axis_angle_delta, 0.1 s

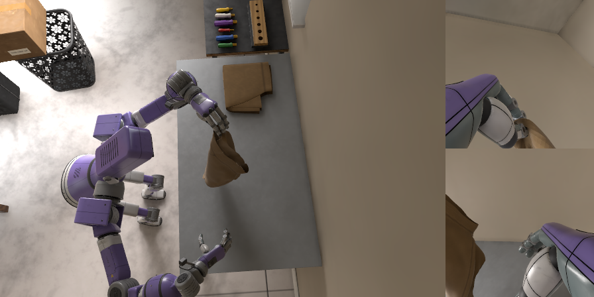R 544 -232 330, -15 76 -63, 97 25 7, 85, tips 15 -3 124, 21 97 126, 4 97 125, -12 97 121. L 554 72 663, 63 -59 -51, -36 37 -86, 0, tips 14 -38 123, 22 -47 125, 4 -47 125, -12 -47 121. Base. Camera 615 -314 1627, -5 32 -95, 100 8 -2

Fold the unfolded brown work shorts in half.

right position: 0.3 0.8 1.0; rotation: -0.17 0.54 0.82 0.9; gripper: 8.5; thumb: 0.0 0.0 0.0; index: 0.0 0.0 0.0; middle: 0.0 0.0 0.0; ring: 0.0 0.0 0.0
left position: -0.8 -0.1 0.0; rotation: 0.11 0.10 -0.99 5.6; thumb: 0.7 -4.0 -2.4; index: -0.5 2.5 -1.4; middle: 0.1 1.3 -0.8; ring: 0.0 -0.1 0.0
